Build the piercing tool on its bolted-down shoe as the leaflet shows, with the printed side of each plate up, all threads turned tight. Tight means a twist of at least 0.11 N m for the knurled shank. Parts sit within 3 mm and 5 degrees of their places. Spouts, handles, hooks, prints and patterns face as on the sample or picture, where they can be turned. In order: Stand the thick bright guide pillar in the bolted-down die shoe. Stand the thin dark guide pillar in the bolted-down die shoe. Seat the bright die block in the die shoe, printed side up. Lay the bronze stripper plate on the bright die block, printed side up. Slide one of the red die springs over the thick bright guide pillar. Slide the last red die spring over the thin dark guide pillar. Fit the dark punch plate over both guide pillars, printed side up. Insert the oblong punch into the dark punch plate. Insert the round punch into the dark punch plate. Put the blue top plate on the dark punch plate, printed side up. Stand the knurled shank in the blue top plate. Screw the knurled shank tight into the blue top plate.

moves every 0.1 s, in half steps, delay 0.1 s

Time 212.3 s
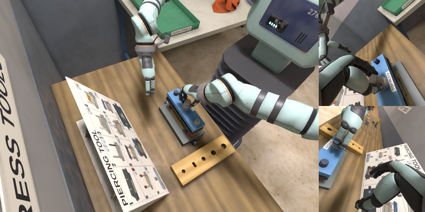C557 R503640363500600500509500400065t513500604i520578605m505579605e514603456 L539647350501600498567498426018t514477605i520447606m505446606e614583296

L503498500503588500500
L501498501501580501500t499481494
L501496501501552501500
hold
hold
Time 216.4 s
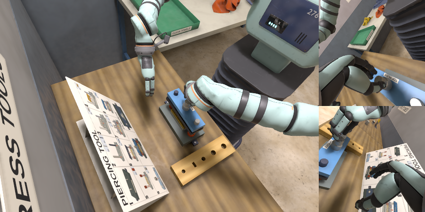C557 R503640363500600499509499400065t513500604i520578605m505579605e514603456 L541641348500600500509500400025t521480605i520441605m504443605e608587302

L575482428t495513500m501486500e570484443
L578486425t497508500e574484447
L578488425t498504500e576488455
L575490428
L573494429
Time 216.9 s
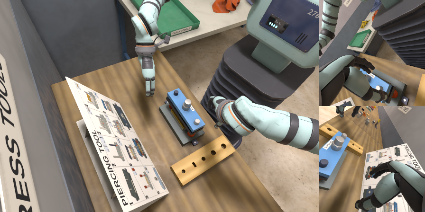C557 R503640362500600500509500400065t513500604i520578605m505579605e514603456 L560636329499600500509500400059t514496605i520425606m505425605e628583287

L565502437499500499500t499500500
L553508449
L536514468
L520516483
L509512494
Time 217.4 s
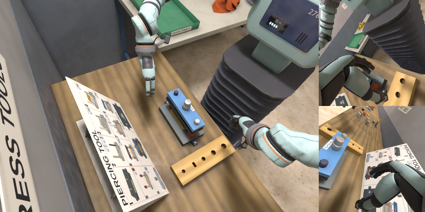C557 R503640362500600500509500400065t513500604i520578605m505579605e514603456 L575637314500600500509500400060t513497605i520425605m505425605e645582281

hold
L501498501
hold
hold
hold
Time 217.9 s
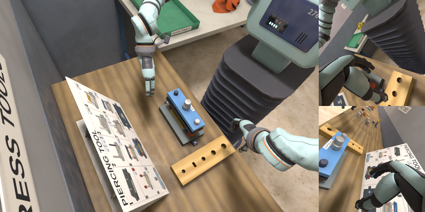C557 R503640362500600500509500400065t513500604i520578605m505579605e514603456 L575639313500600500509500400060t513497605i520425605m505425605e645583281

hold
hold
hold
hold
hold
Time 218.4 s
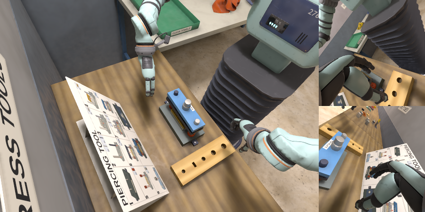C557 R503640362500600500509500400065t513500604i520578605m505579605e514603456 L576639313500600499509499400060t513497605i520425605m505425605e645583281

done
